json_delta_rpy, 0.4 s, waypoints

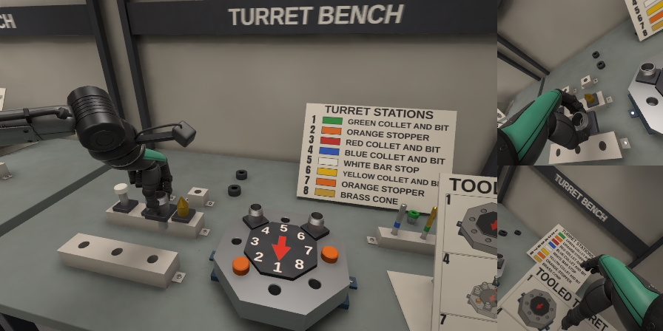R 459 -405 305, 42 0 -91, 91 -1 42, 96, tips 15 -12 123, 21 106 124, 4 106 125, -13 107 122, -28 104 102. L 587 164 160, -1 0 -100, -100 -1 1, 25, tips 15 -26 124, 24 -67 125, 6 -66 125, -10 -42 56, -22 -42 51. Base. Head -1 15. Camera 186 -2 439, 89 -2 -45, -2 -100 0

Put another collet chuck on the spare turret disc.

{"right": {"position": {"x": 0.1, "y": -0.1, "z": 0.1}, "rotation": {"roll": 0.0, "pitch": 0.1, "yaw": -0.1}}, "left": {"position": {"x": -2.3, "y": -100.0, "z": 0.0}, "rotation": {"roll": -0.1, "pitch": -0.2, "yaw": -0.3}, "grip": 0.11, "thumb": {"thumb_x": 1.6, "thumb_y": -22.6, "thumb_z": -7.7}, "index": {"index_x": -1.8, "index_y": 11.5, "index_z": -3.2}, "middle": {"middle_x": -0.2, "middle_y": 12.4, "middle_z": -4.9}, "ring": {"ring_x": 0.1, "ring_y": -1.9, "ring_z": -0.9}, "little": {"little_x": 0.7, "little_y": 0.9, "little_z": 0.8}}, "base": {"forward": -0.3, "left": 0.0, "turn_left": 0.0}}
